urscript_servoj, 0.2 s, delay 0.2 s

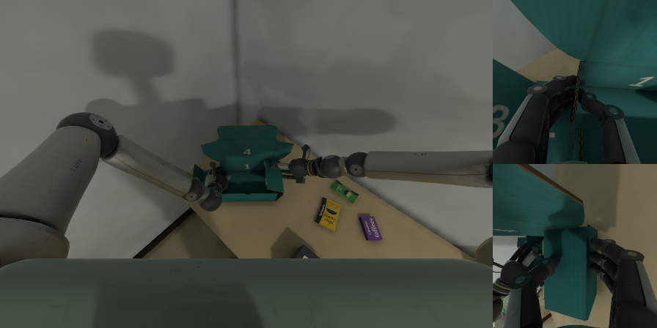R joints 74 54 -120 104 -5 -5 -141, 532 -140 100, 39 60 -70, 8 -78 -62, 45, tips 0 -32 145, 23 30 147, 0 30 147, -23 31 147. L joints 76 20 -143 101 2 -70 -133, 544 117 44, 79 -1 -61, 1 -100 2, 0, tips 0 8 144, 23 -5 146, 0 -6 146, -23 -8 147. Torso joints 820. Base. Head 0 57. Camera 123 -2 773, 54 0 -84, 0 -100 0
servoj([1.2984, 0.9447, -2.0959, 1.8106, -0.0897, -0.0813, -2.4554]) # right
rq_move(164) # right
set_thumb([0.000, -0.032, 0.145]) # right
set_index([0.023, 0.030, 0.147]) # right
set_middle([0.000, 0.030, 0.147]) # right
set_ring([-0.023, 0.031, 0.147]) # right
servoj([1.3291, 0.3542, -2.4929, 1.7639, 0.0421, -1.2211, -2.3139]) # left
rq_move(255) # left
set_thumb([0.000, 0.008, 0.144]) # left
set_index([0.023, -0.005, 0.146]) # left
set_middle([0.000, -0.006, 0.146]) # left
set_ring([-0.023, -0.008, 0.147]) # left
set_torso([0.820])
set_base([0.000, 0.000, 0.0000])
set_head([0.0003, 0.9945])

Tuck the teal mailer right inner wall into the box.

servoj([1.2348, 0.7959, -2.0917, 1.8693, -0.0306, -0.6032, -2.4513]) # right
rq_move(165) # right
set_thumb([0.000, -0.033, 0.145]) # right
set_index([0.023, 0.031, 0.146]) # right
set_middle([0.000, 0.031, 0.146]) # right
set_ring([-0.023, 0.029, 0.147]) # right
servoj([1.3175, 0.3238, -2.5312, 1.7419, 0.0713, -1.2265, -2.3077]) # left
set_thumb([0.000, -0.014, 0.132]) # left
set_index([0.023, 0.007, 0.140]) # left
set_middle([0.000, 0.005, 0.140]) # left
set_ring([-0.023, 0.004, 0.141]) # left
set_torso([0.819])
set_base([0.000, 0.000, 0.0001])
